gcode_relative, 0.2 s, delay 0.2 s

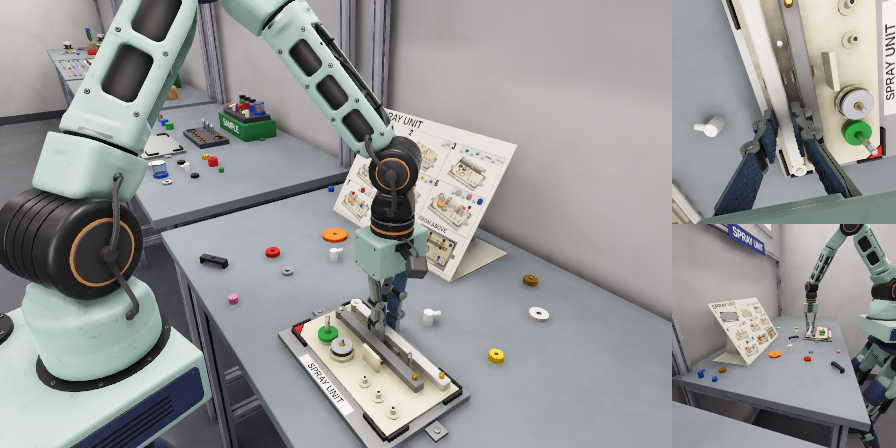R 386 -171 41, 0 1 -100, -97 26 0, 19. Base. Camera -78 -480 525, 66 59 -47, 66 -75 -1

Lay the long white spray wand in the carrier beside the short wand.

G91 G1 X0.0 Y0.0 Z0.0 A0.0 B0.0 C0.0 S31.9
